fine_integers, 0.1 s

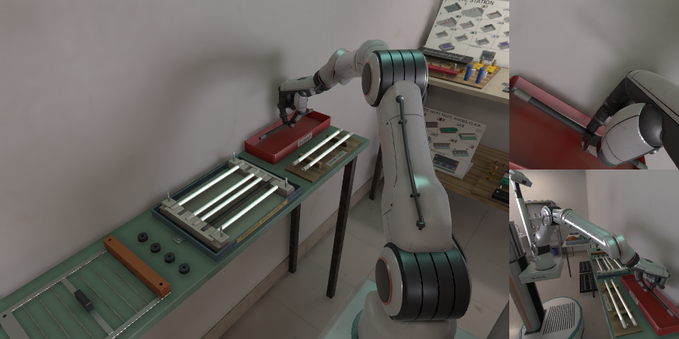R 673 -507 926, 17 -1 -99, 98 -10 17, 0, tips 22 54 176, 23 80 178, 9 64 89, -15 61 79, -31 60 72. Base. Camera 2 470 1570, 53 -62 -58, -77 -64 -2
67279,-50714,92621,22365,20229,1812,0,2242,5402,17593,2267,8031,17814,917,6392,8901,-1458,6065,7941,-3120,5966,7185,0,0,0

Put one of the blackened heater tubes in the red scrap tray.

67410,-50494,91168,22060,20487,1894,0,2511,7377,16894,2604,6137,17086,909,6405,8912,-1455,6073,7922,-3039,5937,7228,-2,-5,-3
